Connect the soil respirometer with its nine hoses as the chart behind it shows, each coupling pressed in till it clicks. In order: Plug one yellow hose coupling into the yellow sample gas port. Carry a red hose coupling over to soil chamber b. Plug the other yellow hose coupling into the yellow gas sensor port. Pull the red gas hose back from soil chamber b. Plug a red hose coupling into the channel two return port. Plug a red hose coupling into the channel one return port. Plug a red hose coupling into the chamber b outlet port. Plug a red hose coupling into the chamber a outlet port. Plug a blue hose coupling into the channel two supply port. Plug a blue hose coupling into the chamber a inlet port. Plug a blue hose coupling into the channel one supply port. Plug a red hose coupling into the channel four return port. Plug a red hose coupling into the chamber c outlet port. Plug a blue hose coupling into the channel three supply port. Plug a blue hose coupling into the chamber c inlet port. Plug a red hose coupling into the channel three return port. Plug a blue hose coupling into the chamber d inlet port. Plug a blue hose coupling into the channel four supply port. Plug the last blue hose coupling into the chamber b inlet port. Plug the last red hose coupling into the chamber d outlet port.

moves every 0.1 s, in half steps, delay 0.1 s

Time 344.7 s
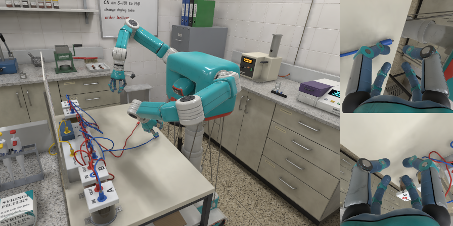C526 R425616556487599502420491441034t500476623i524500623m500524623r476500624e438535621 L487650500540577550479454586034t500524623i523500623m500476623r477500623e521588431

L504536514
L503532510
L505524505
L504518503
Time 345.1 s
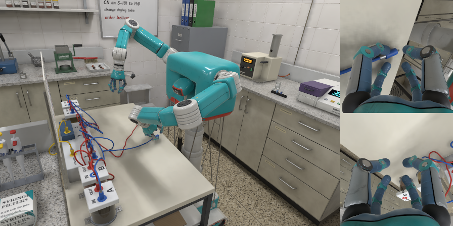C526 R425616556487599502420491440034t500476623i524500623m500524623r476500624e438535621 L488658502540577550478455586034t500524623i523500623m500477623r477500623e520592432

L502510502
Lt500495500i498500501m500501502r504500500
Lm500501502r505500500
Lt500495500i499500502m500501502r505500500
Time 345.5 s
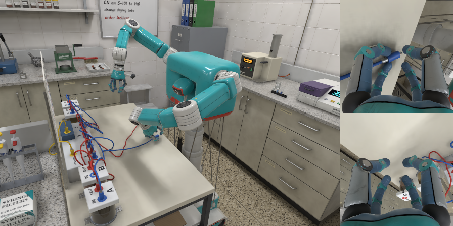C526 R425616556487599502420490441034t500476623i524500623m500524623r476500624e438535621 L488659503540577550479454586027t500522623i519500622m500481621r478500623e520593432

Lt500495500r505500500
Lt500495500i504500501m500496501r505500500
Lt500495500i504500501m500496501r505500500
Lt500495500r505500500
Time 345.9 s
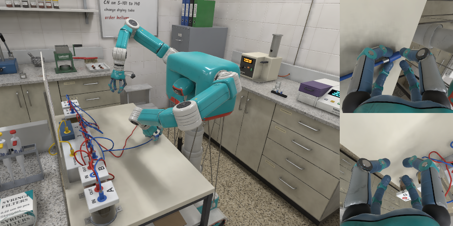C526 R425616556487599502420490440034t500476623i524500623m500524623r476500624e438535621 L488659503539577550479454586019t500515623i518500622m500483622r484500623e520593432

Lt500495500r506500500
Lt500495500r506500500
Lt500495500r506500500
Lt500495500r506500500
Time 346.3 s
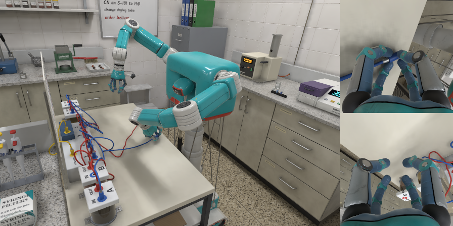C526 R425616556487599502420490440034t500476623i524500623m500524623r476500624e438535621 L488659503539577550479454586013t500510623i518500622m500483621r490500624e520593432

Lt500499499i503500501r503500499
Lt500485490i482500491m500518491r522500485
Lt500490493i487500495m500512495r516500490
Lt500496497i494500498m500505498r509500494
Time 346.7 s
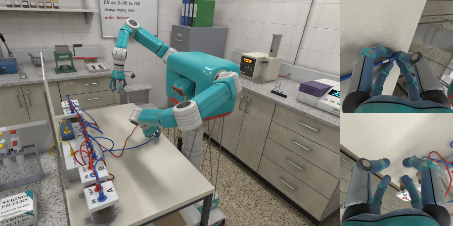C526 R425616556487599502420490441034t500476623i524500623m500524623r476500624e438535621 L488659503540577550479454586007t500506622i517500621m500485621r492500624e520593432

Lt500497499m500502500
Lm500502499
Lt500496498i493500497m500504498r510500494
Lt500495497i492500496m500506497r511500494
Lt500494497i490500496m500507497r512500493
L504496500t500493496i489500495m501508496r514500492
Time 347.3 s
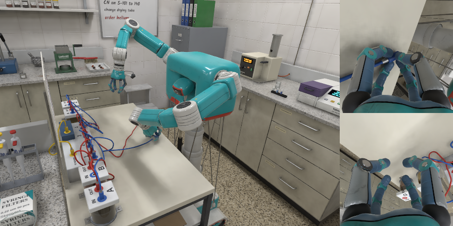C526 R425616556487599502420490441034t500476623i524500623m500524623r476500624e438535621 L488659503540576551479454586008t500506622i517500621m500485621r492500623e520593432

L502488500i488500494m501510496r515500491
L502480502t500491494i487500493m501510495r515500490e498482498
L502474502t500490494i486500493m501512494r516500490
L502472500498500502500t500490494i485500492m501513493r517500489
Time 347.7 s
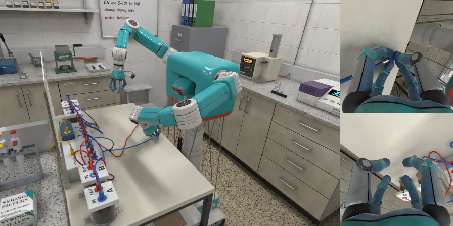C526 R425616556487599502420490441034t500476623i524500623m500524623r476500624e438535621 L488656503540577550478455586007t500505621i516500621m500485621r494500622e520590432

L502468498497502506500t500489493i484500492m501514492r518500488
L501454490494504517500i484500491m501515492r519500487
L500438480489508526500t500488492i483500490m501516491r520500486
L500428466484510534500t500487492i482500490m501517490r521500485
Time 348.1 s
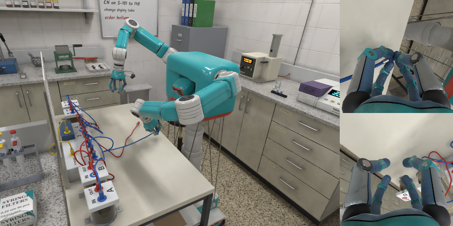C526 R425616556487599502420491441034t500476623i524500623m500524623r476500624e438535621 L488647500532583545486457589006t500505621i516500621m500486621r494500622e523582429

L500422450483512538500t500487491i480500489m501518489r522500484
L499418430481514539500t500486491i480500488m501519489r523500483
L497414414477516539500t500486490i479500487m501520487r524500482
L497418412476516537500t500485489i478500486m501521486r525500480e575432475
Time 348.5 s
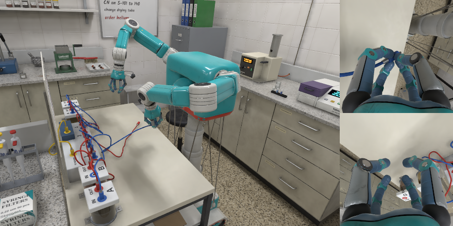C526 R425616556487599502420491440034t500476623i524500623m500524623r476500624e438535621 L486630485510595531507469595005t500504621i515500621m500486621r494500622e535566422

L495424414476516537500i477500485m501523485r526500479
L492434416474516537500t500484488i476500484m501524484r527500478
L488444417472514536500t500484488i475500483m501524483r528500477
L482452416472514536500t500483487i474500482m501525482r529500476
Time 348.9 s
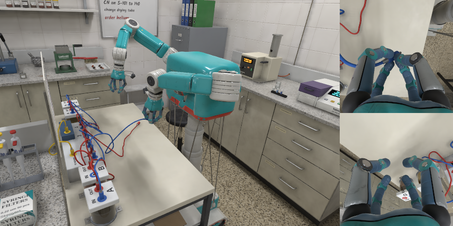C526 R425616556487599502420491440034t500476623i524500623m500524623r476500624e438535621 L483616467485598514524490597004t500503620i515500621m500486621r494500622e551557418

L475460412470516534500m501526481r529500474
L466470405470516534500t500482486i473500480m501527480r530500473
L457476398470514532500t500481485i472500479m501528479r531500472
L452480391468514532500i471500478m501529478r532500471e530504496
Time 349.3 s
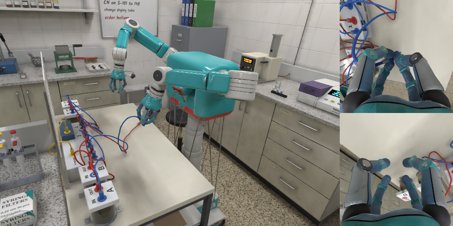C526 R425616556487599502420490440034t500476623i524500623m500524623r476500624e438535621 L475610446462592497534517592004t500503620i515500621m500486621r494500622e561556416

L447480384467512530500t500480484i470500477m500530477r532500470e522504497
L447480382473510525500t500480483i469500476m500531476r533500468
L447482384478508519500t500479482i469500475m500531474r534500467
L453482397485504512500i468500474m500532474r534500466
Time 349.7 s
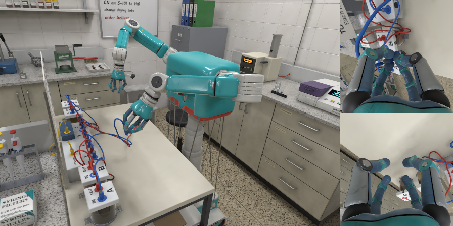C526 R425616556487599502420490441034t500476623i524500623m500524623r476500624e438535621 L462606420444581484536542584004t500503620i515500621m500486621r494500622e564558415

L460484416493502507500t500478482i467500473m500533473r535500465
L473486441t500478480i467500471m500534471r536500463
L486492465t500480483i469500475m500531475r534500468
L494494485
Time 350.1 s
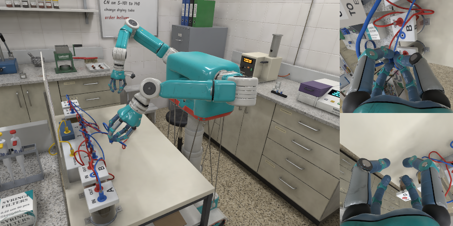C526 R425616556487599502420490440034t500476623i524500623m500524623r476500624e438535621 L455604407442579482535545582003t500502620i515500621m500486621r494500622e560560415

hold
hold
hold
hold
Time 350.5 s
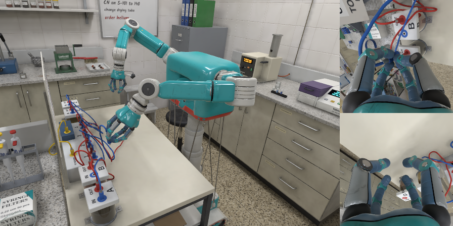C526 R425616556487599502420490441034t500476623i524500623m500524623r476500624e438535621 L455604406441579482535545582003t500502620i515500621m500486621r494500622e559560415

hold
hold
hold
L500498500
L492500497498500502500
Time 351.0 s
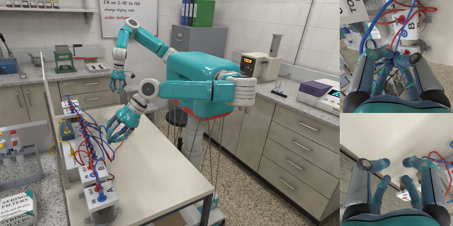C526 R425616556487599502420490441034t500476623i524500623m500524623r476500624e438535621 L455604406441579482535545582003t500502620i515500621m500486621r494500622e559560415

L479504494499498504500
L464508488499496508500
L452510484499496512500
L450514484499498512500
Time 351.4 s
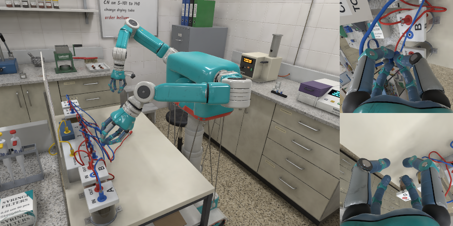C526 R425616556487599502420490440034t500476623i524500623m500524623r476500624e438535621 L447606404438575480531548582003t500502620i515500621m500486621r494500622e554563415

L456518483499498512500
L468522486499498508500
L479526491499498504500
L489536495
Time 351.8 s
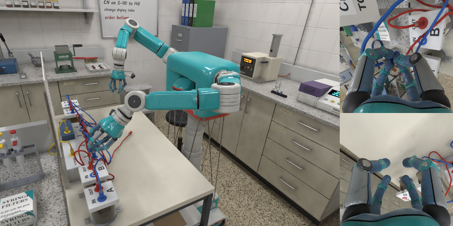C526 R425616556487599502420490440034t500476623i524500623m500524623r476500624e438535621 L439611401434572479527549582003t500502620i515500621m500486621r494500622e547567416

L498542498500500502500
L508546501e504512498
L515544504e510508497
L517534504e509514495
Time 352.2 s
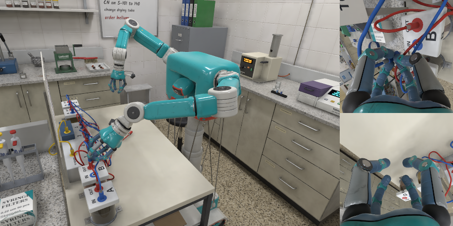C526 R425616556487599502420490441034t500476623i524500623m500524623r476500624e438535621 L440621401433571479527550582003t500502620i515500621m500486621r494500622e547571416

L516524502e509514495
L512510501
hold
hold
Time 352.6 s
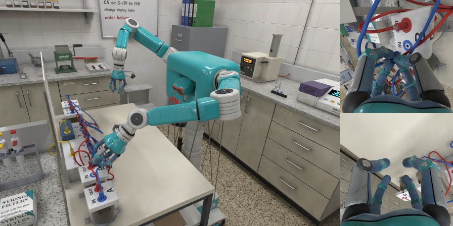C526 R425616556487599502420490440034t500476623i524500623m500524623r476500624e438535621 L442625401433571479527550583003t500502620i515500621m500486621r494500622e549572415

hold
hold
hold
hold
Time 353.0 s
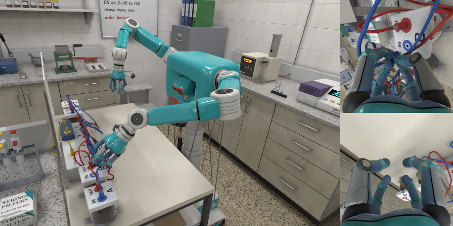C526 R425616556487599502420491440034t500476623i524500623m500524623r476500624e438535621 L442625401433571479527550583003t500502620i515500621m500486621r494500622e549572415

hold
hold
L500504502
L499512504
L499522504502500498500
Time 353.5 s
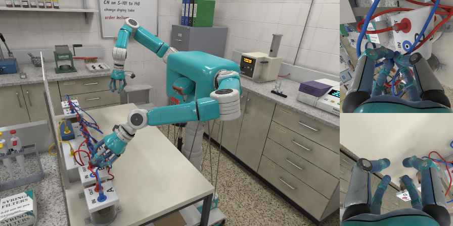C526 R425616556487599502420490440034t500476623i524500623m500524623r476500624e438535621 L441626401433571479527550583003t500502620i515500621m500486621r494500622e549573415

L497526504
L496522502
L498514500
L500510496
